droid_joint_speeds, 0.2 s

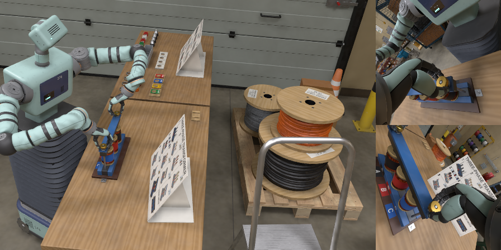R joints 69 61 -42 105 -120 82 160, 535 -148 998, 0 0 -100, 62 79 0, 24, tips 12 21 105, 21 58 106, 5 57 105. L joints 93 61 -73 104 156 -86 -43, 421 95 999, -1 0 -100, 56 83 0, 24, tips 14 -20 104, 21 -57 105, 5 -57 106. Torso joints 214. Base. Camera 1469 -1170 2085, -37 73 -58, 87 49 6

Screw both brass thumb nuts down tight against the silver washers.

[0.12, -0.11, -0.06, -0.59, 0.96, 0.17, -1.92, 0.68, 0.005, -0.007, 0.000, 0.000, 0.009, 0.000, -0.001, 0.008, 0.000, -0.03, 0.47, -0.05, 0.62, -0.88, 1.21, 1.05, 0.67, -0.001, 0.011, 0.006, 0.000, -0.008, 0.000, 0.000, -0.008, 0.001, 0.000, 0.000, 0.000, 0.00]
